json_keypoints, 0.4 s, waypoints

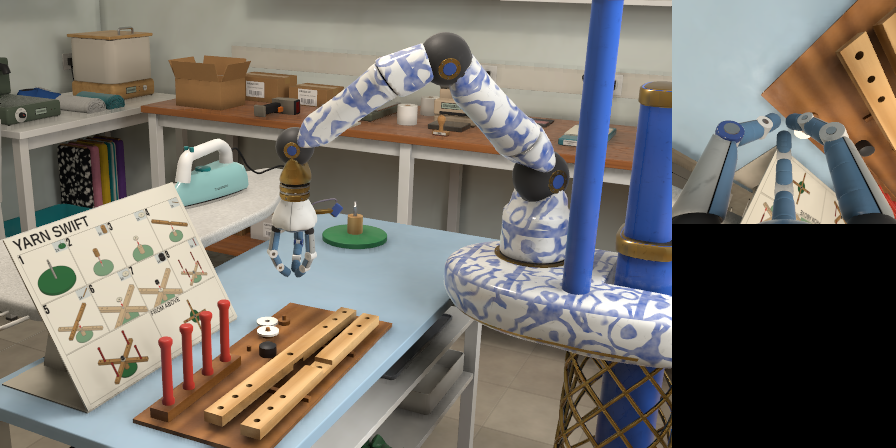R 469 286 880, 1 -1 -100, -33 94 -2, 10, tips 0 -13 147, 9 6 147, -13 8 147. Base. Camera -321 1633 1465, 44 -85 -30, -89 -46 2
{"arm": {"points": [467.3, 288.1, 999.6, 473.9, 272.2, 879.9, 463.9, 300.6, 879.4], "thumb": [0.0, -13.0, 146.6], "index": [9.5, 5.5, 146.9], "middle": [-13.2, 7.7, 146.5]}, "base": [0.0, 0.0, 0.000]}

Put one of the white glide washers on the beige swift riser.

{"arm": {"points": [467.3, 288.5, 999.4, 472.2, 277.3, 879.6, 465.5, 296.2, 879.2], "thumb": [0.0, -6.5, 146.6], "index": [3.3, 1.7, 146.9], "middle": [-7.1, 4.6, 146.6]}}
